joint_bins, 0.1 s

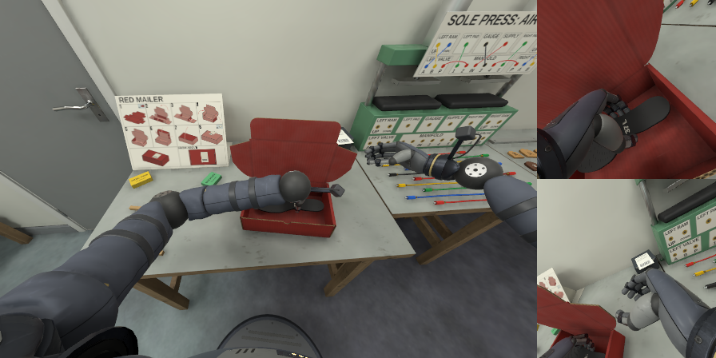R joints 41 68 -39 98 109 -33 38, 596 -265 192, 14 90 -42, 99 -16 -3, 32, tips 15 24 124, 21 70 126, 4 70 126, -13 71 122, -27 73 109. L joints 60 12 -75 103 27 -93 78, 510 -56 45, -1 -7 -100, -100 3 0, 41, tips 14 -19 124, 21 -74 125, 4 -76 125, -13 -79 122, -27 -72 110. Torso joints 632. Base. Head 6 46. Camera 130 8 544, 69 7 -72, 10 -99 0

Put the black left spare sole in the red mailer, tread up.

128 128 128 128 128 128 128 84 128 128 128 128 128 128 128 128 128 128 128 128 128 128 128 126 128 126 126 125 131 128 69 128 131 129 129 127 128 128 127 128 128 127 129 128 128 128 128 128 128 128 128 128
